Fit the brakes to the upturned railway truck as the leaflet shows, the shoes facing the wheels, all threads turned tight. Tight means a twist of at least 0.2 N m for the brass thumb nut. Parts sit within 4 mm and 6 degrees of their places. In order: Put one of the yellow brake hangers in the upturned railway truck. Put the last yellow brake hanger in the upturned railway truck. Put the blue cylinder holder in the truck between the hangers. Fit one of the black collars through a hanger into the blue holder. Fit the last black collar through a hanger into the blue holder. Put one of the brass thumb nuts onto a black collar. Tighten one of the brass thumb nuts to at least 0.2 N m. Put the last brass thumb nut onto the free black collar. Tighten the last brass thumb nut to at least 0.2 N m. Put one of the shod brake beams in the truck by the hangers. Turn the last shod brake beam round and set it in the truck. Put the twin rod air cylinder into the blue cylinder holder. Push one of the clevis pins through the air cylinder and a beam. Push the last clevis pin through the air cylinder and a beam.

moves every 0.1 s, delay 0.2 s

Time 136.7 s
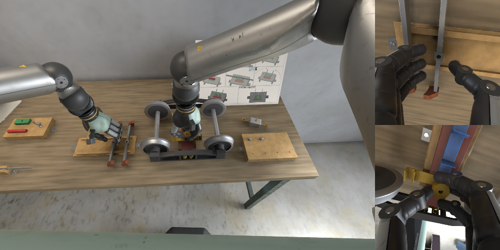C555 R499642340500600500595500532020t500485643i523504642m500523647r477505642e557526318 L424655344512599500401512496032t500525645i523476646m500476647r477476646e374552290 E501554

R504500499499559500500t500514494i500503501m500482495r500503501
R504500498500558500500t500512495m500485496r500503502
R504500498500558500500t500511496i500503502r500503502e504511502
R503500497499559500500t500511496e502508501
R503500497499559500500t500511496i500502501m500486496r500502500
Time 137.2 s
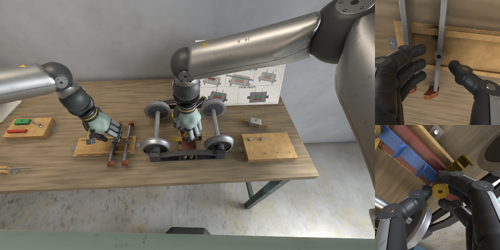C555 R499642341500600500565500424021t500483644i523507643m500522647r477508644e563537320 L424655344512599500401512496032t500525645i523476646m500476647r477476646e374552290 E501554

R502500497499558500500t500510496i500502500m500487496r500502500
R502500497499558500500t500509496m500488496r500502500e500507501
R502500497500559500500t500508497m500488497
R501500497500559499500t500509497e500505501
R501500497499558500500t500511496m500487496e496498500
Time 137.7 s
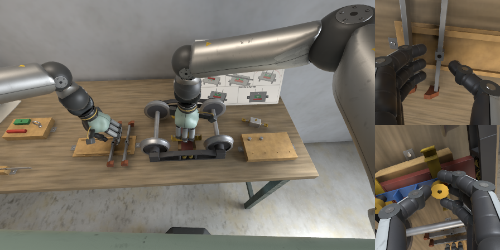C555 R500642341500600500472500404021t500483644i523509644m500522647r477510644e565540320 L423654344512599500401512496032t500525645i523476646m500476647r477476646e373552290 E501554

R501500497499558500500t500512495i500499500r500499500e497499500
R500500497500557500500t500513495i500498500m500486496r500498500e498500500
R500500498500558500500e499502500
R500500498500558500500i500499500e497499500
R499500498500558500500t500511496
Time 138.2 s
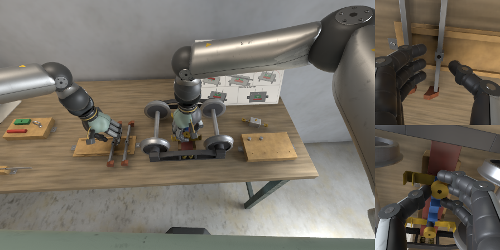C555 R500642341500600500402500480021t500483644i523509644m500521647r477510644e565540320 L423655344512599500401512496032t500525645i523476646m500476647r477476646e373552290 E501554

R499500499500558500500e499502501
R500500499500558501500t500510497i500501500m500487496r500501500e498501500
R500500499500557500500t500507498m500491497
R500500500500558500500t500502499m500497499e501508501
R500500500500553500500t500500499m500501500e500503501
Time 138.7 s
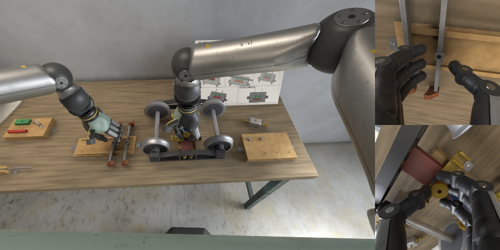C554 R500642340500600500436500577021t500483644i523508644m500521647r477509644e565541321 L423655344512599500401512496032t500525645i523476646m500476647r477476646e373552291 E501554

R501500500500532500500
R501500500t500500499i500501500m500501500r500501500
R501500500i500502500m500501500r500502500
Rt500498500i500504500m500503500r500504500
Rt500494500i500510501m500505499r500510501
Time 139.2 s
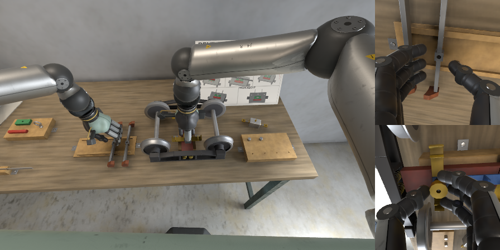C555 R500643341501600500492501600025t500480644i523509644m500523647r477510644e565544321 L423656344512599500401512496032t500525645i523476646m500476647r477476646e374553291 E501554

Rt500493501i500511502m500503500r500511502
Rt500494501i500510502m500500499r500509502
Rt500498500m500498500
R501496498500493500500r500503501
R501492498500482500500t500501500i500502500m500498500r500502500
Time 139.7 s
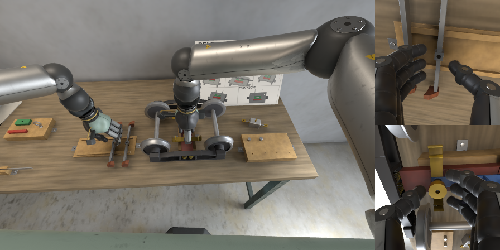C555 R500643341500600500491500600035t500474645i523521646m500526647r477522646e565544321 L423656344512599500401512496032t500525645i523476646m500476647r477476646e374553290 E501554

R501492499501466501500e497485498
R502496499501452501500
R502498499500445500500
R501498499500443500500
R501499499500442500500e491485498
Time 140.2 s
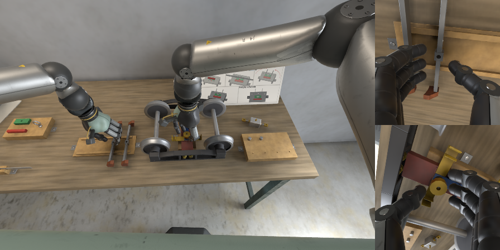C555 R500640340500600500438500578032t500474645i523524646m500524647r477524646e565538320 L423654344512599500401512496032t500525645i523476646m500476647r477476646e373552290 E501554

R501499500500443500500
R501499500501443500500e490485497
R501500499501442500500
R501499499500442500500e489483495
R501499499500442500500
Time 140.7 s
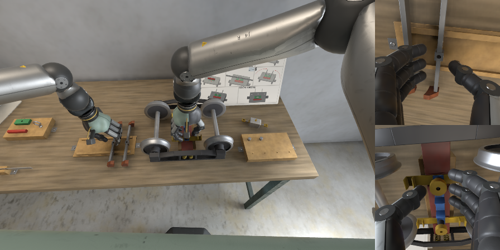C555 R500640341501600500402501482032t500474645i523524646m500524647r477524646e561530319 L423655344512599500401512496032t500525645i523476646m500476647r477476646e374552290 E501554

R501499500500442501500
R501499499500442501500e487486495
R501499499500442500500
R501498499501442500500
R500499498501442501500e491493496
